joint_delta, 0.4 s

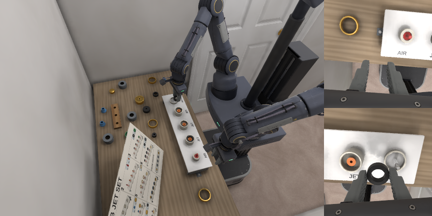R joints -15 23 8 115 -27 53 32, 380 -114 964, 0 0 -100, 15 -99 0, 36. L joints -30 -4 -36 123 -26 56 7, 332 296 1007, 9 0 -100, 0 -100 0, 29. Torso joints 515. Base. Camera 648 570 1812, -16 -59 -79, -97 25 0

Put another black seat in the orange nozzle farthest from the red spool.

R446580516476479470533464 L500499500501500500500500 B500500500
